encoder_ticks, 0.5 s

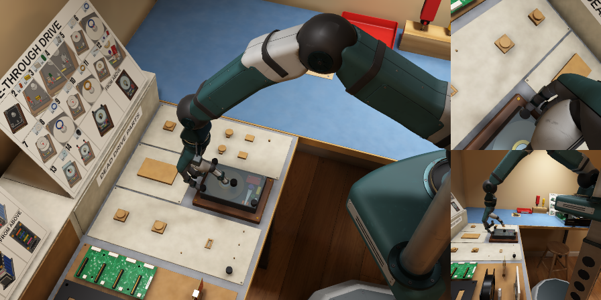R joints -52 56 86 38 -4, 366 416 87, -34 -50 -80, 45 66 -60, 50, tips 15 3 125, 15 92 125, 6 44 74. Torso joints 740. Base. Camera -340 606 1145, 59 -19 -79, -31 -95 0
1454,2686,3026,2479,2005,50,15,3,125,15,92,125,6,44,74,740,0,0,2048

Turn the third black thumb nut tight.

1458,2657,3091,2446,2755,35,15,3,125,15,83,125,6,44,74,740,0,0,2048
